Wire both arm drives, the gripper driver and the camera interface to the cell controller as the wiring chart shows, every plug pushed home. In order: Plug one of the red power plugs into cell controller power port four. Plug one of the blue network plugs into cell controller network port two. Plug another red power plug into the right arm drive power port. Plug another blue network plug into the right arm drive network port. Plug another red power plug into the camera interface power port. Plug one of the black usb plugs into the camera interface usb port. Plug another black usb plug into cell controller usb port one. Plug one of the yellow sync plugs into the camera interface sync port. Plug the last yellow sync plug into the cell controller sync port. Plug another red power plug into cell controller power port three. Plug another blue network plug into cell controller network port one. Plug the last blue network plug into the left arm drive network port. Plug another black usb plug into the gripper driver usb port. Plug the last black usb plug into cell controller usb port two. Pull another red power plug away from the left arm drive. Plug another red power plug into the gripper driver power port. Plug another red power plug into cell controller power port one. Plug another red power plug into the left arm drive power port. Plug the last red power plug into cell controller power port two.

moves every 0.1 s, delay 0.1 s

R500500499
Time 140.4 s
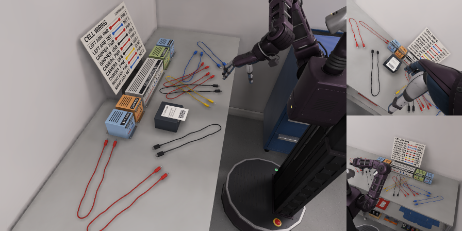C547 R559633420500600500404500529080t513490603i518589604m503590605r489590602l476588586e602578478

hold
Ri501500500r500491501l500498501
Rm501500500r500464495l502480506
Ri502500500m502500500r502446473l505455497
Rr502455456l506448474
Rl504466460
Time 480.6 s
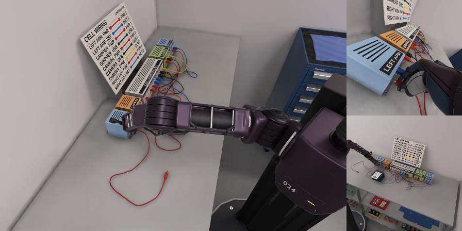C547 R453697411478597507530500595007t512529605i520548606m505550605r492535547l482535542e491609350

R497499500
R497499500
hold
R499500500t502515495i499492497m500496498
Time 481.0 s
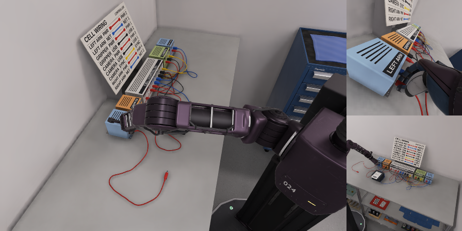C547 R452697411478597507530500595007t513528605i520547606m505548604r492536547l482535542e491609351

R499500500
hold
hold
Rt503519493i497491496m499494498l500500501
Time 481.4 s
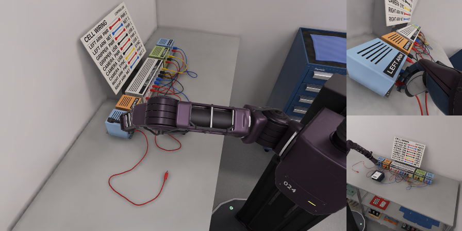C547 R452697411478597507530500595007t512528605i521547606m505548604r492536547l482535542e491609351

Rt504527488i496487494m499491496r500500501
R498500500t505528488i497486494m499490496
R496500500m500490495
R495500500r499500499
R493500500
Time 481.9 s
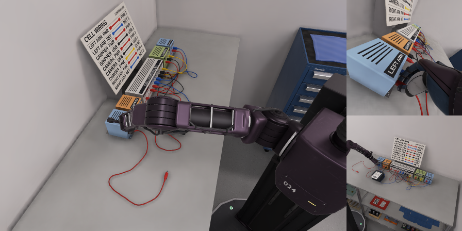C547 R451697411479597507530500595006t512529605i521547605m505548604r492536548l481535543e491610352

R492501500
R490501500
R489501500
R490501499t507528487i495486494
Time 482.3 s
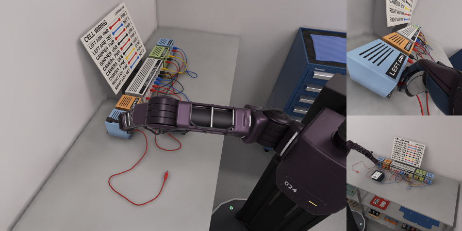C547 R450697412479598507531500595006t511529605i522547605m506548604r491536547l481535543e491611353

R490501499
Rt505528487
hold
hold
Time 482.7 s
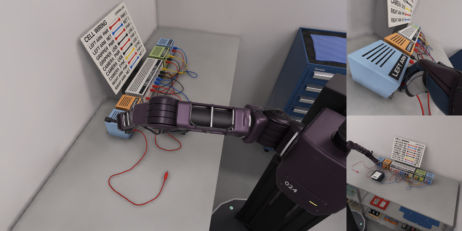C547 R449697412479598507531500595006t509529604i518547605m506548604r491536547l481535543e491612353

R497501499
R500501498
R503500498
R505500498
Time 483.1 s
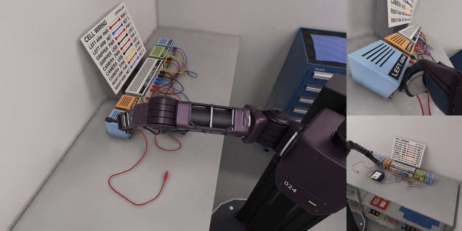C547 R450697412478597507530500595006t510529604i519547606m506548604r491536547l481535543e491611352

hold
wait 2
R503499499t502514495i499492497m499494497
Rt499500500i500499500m500499500
R503497499t500498500i500502500m500502500
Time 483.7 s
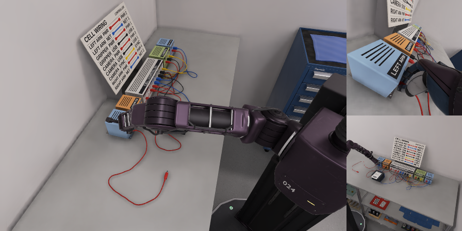C547 R450697412478597507530500595007t511529605i519548606m507549604r491536547l481535543e491610351

R503495499t500496500i500504500m500504500
R505489499t501495499i500507499m500506500r500500501l500500501
R506484499m499505500r501497503l501498503
R508481497t501499500i501503500m499502501r501498505l500499503
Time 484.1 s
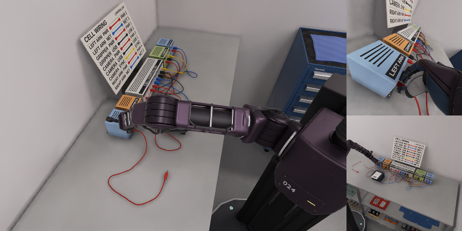C547 R451695411478597507530500595016t511524604i519553605m507553604r491536547l481535544e492606351

R510482496r500499503l501498505
R508488497r500500502
R504495499r500501503l501499503
hold
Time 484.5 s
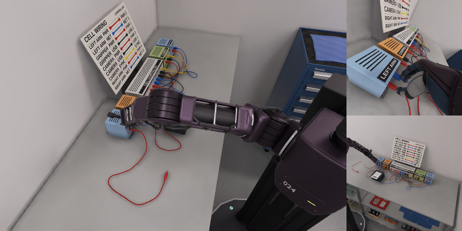C547 R454689410478597507530500595018t512524605i520555606m506554605r492534552l482533549e493602349

Rr500500503l500500501
hold
R506497496500503500500t501497500i500503500m500504500
R513494489500508499500r500500501
